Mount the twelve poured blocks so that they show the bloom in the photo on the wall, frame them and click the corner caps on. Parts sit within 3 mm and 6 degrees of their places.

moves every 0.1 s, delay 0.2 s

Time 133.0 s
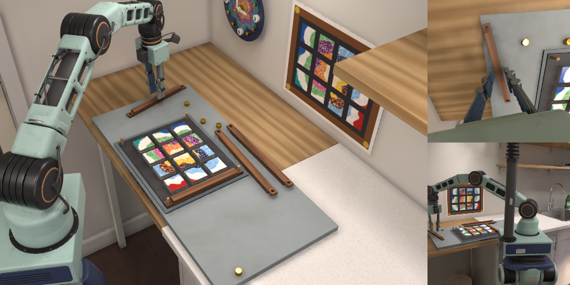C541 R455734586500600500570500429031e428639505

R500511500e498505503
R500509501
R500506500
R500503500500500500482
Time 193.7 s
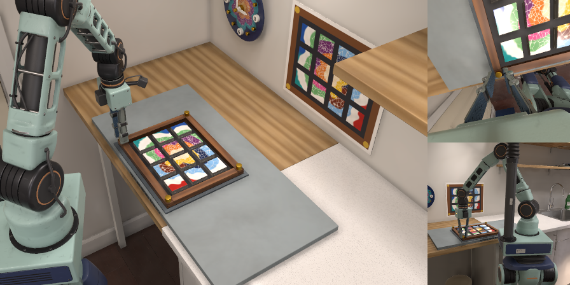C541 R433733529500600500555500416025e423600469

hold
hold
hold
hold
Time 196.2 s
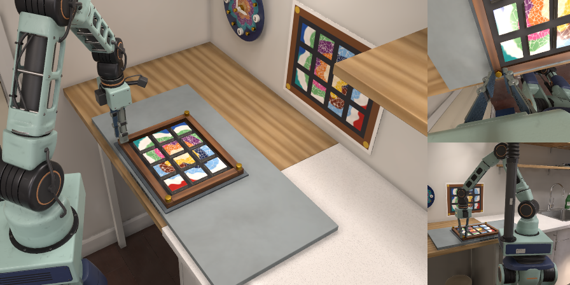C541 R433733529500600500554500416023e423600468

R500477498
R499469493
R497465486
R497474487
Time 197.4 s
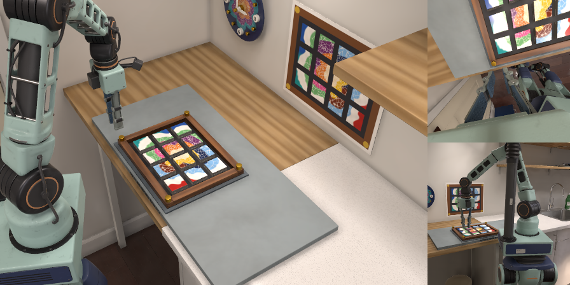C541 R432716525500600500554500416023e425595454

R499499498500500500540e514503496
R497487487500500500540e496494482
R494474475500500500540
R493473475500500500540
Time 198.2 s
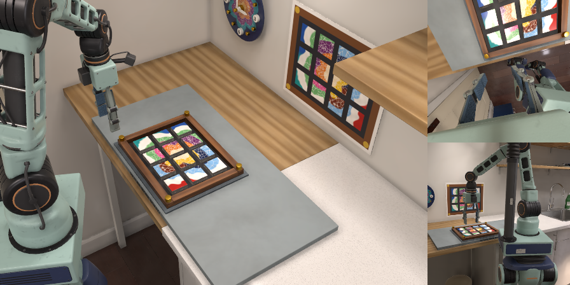C541 R430706515501600501554500416076e419590441

R500500501500500501534
hold
hold
hold
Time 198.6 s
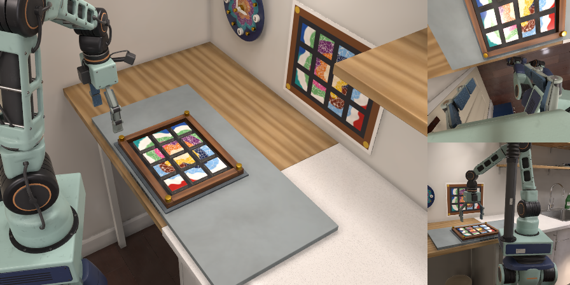C541 R430705515500600500554500416132e418590440

hold
hold
hold
hold
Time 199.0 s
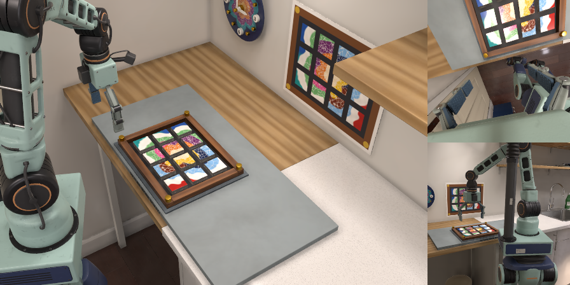C541 R430705515500600500554500416138e418590440

hold
hold
hold
hold
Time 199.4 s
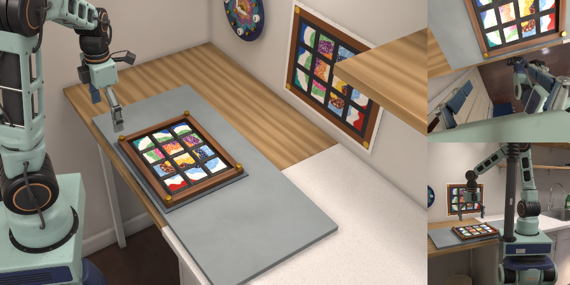C541 R430705515500600500554500416138e418590440

done
